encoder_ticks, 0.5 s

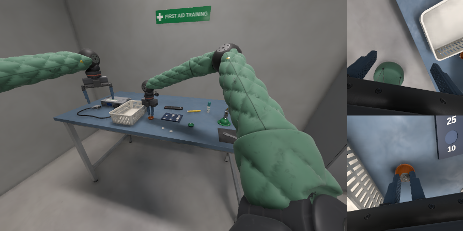R joints -54 141 37 85 122 -67 82, 886 -381 43, 0 0 -100, -82 -57 0, 19. L joints 107 11 -91 68 -76 98 -122, 894 -91 218, 0 0 -100, 0 -100 0, 110. Torso joints 503. Camera 139 -57 441, 72 -52 -46, -58 -81 0
1433,3657,2472,3016,3434,1286,2982,19,3260,2173,1016,2819,1181,3163,655,110,503

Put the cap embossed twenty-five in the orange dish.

1422,3658,2468,3017,3429,1300,2985,14,3260,2174,1016,2819,1181,3163,656,110,503
